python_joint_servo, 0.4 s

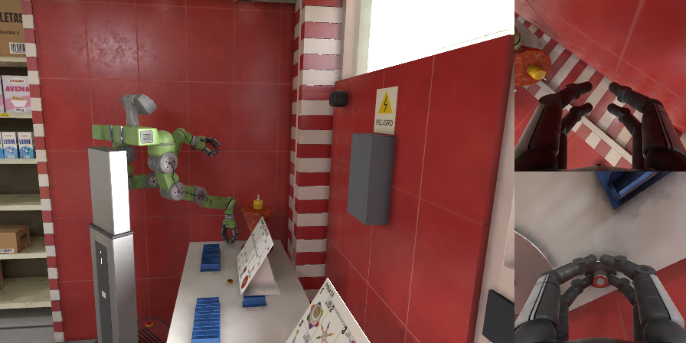R joints -5 20 40 16 27 -89 -78, 588 -155 36, 0 1 -100, -32 95 0, 4, tips 19 -12 143, 18 7 143, -18 18 146, -18 -18 146. L joints -41 -3 86 75 14 -108 -107, 544 -83 638, 89 -30 -35, 45 38 81, 23, tips 19 19 146, 18 -20 147, -18 -20 147, -18 20 147. Torso joints 768. Base. Camera -835 -1679 864, 73 66 -17, 67 -74 1
right.servo_j([-0.082, 0.346, 0.693, 0.275, 0.464, -1.558, -1.354])
right.gripper.move(0.004)
right.move_thumb(0.019, -0.012, 0.143)
right.move_index(0.018, 0.007, 0.143)
right.move_middle(-0.018, 0.018, 0.146)
right.move_ring(-0.018, -0.018, 0.146)
left.servo_j([-0.709, -0.053, 1.496, 1.301, 0.249, -1.891, -1.860])
left.gripper.move(0.023)
left.move_thumb(0.019, 0.019, 0.146)
left.move_index(0.018, -0.020, 0.147)
left.move_middle(-0.018, -0.020, 0.147)
left.move_ring(-0.018, 0.020, 0.147)
torso.move(0.768)
base.move(0.000, 0.000, 0.000)

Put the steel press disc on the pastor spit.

right.servo_j([-0.083, 0.343, 0.704, 0.274, 0.469, -1.569, -1.349])
right.gripper.move(0.003)
right.move_thumb(0.018, -0.012, 0.143)
right.move_index(0.018, 0.007, 0.142)
right.move_middle(-0.018, 0.006, 0.142)
right.move_ring(-0.018, -0.007, 0.142)
left.move_thumb(0.019, 0.020, 0.147)
left.move_index(0.018, -0.020, 0.146)
left.move_ring(-0.018, 0.020, 0.146)
base.move(0.000, 0.000, 0.001)
